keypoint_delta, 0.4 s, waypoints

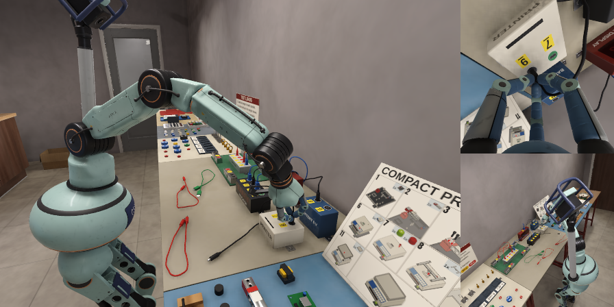R 180 407 616, 33 89 33, 62 -46 64, 6, tips 0 -14 147, 10 3 145, -8 2 144. Base. Camera 499, 0 33 94, 100 1 0

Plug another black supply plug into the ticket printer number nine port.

R500497500504497504497503497t500500500i494501498m506501498 B500500500
